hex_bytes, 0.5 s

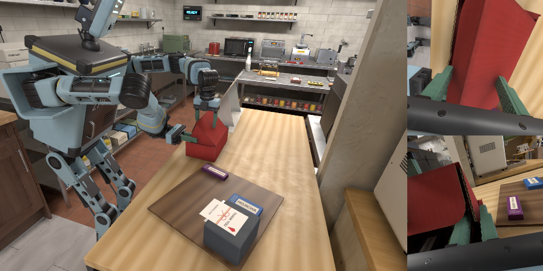R -15 465 848, 94 2 -35, -35 5 -93, 16. L 28 424 926, 0 100 0, 95 0 -32, 72. Base. Camera 559, 2 47 88, 100 -4 0

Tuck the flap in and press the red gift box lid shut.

83980952B7EE64B7EADA08018018047F38027F45B4800800800
